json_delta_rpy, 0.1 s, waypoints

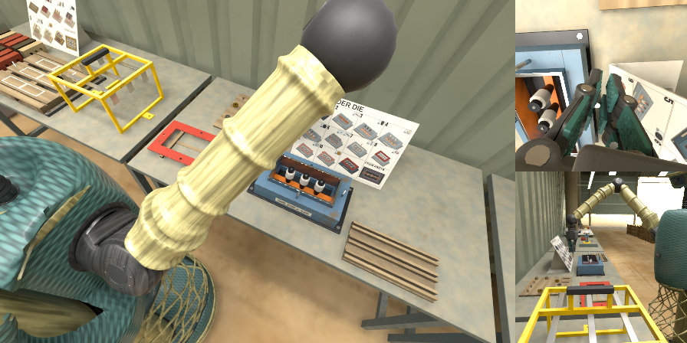R 728 -370 201, 1 0 -100, 91 -41 1, 9. Base. Camera 16 -474 863, 55 17 -82, 37 -93 5

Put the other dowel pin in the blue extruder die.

{"arm": {"position": {"x": -35.7, "y": -70.8, "z": 13.0}, "rotation": {"roll": -0.3, "pitch": 0.3, "yaw": 0.0}, "grip": 0.00}}
